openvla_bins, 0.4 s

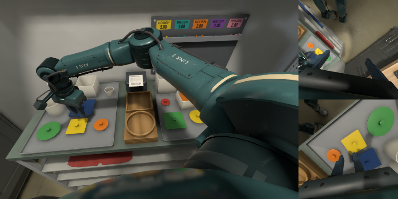R -295 57 555, 0 70 71, -97 -18 19, 27. L -408 94 51, 0 71 71, -76 46 -46, 110. Base. Head -40 45. Camera 1376, 0 -71 -71

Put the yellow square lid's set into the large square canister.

107 148 139 126 123 122 63 128 128 128 128 128 128 255 128 128 128 128 128
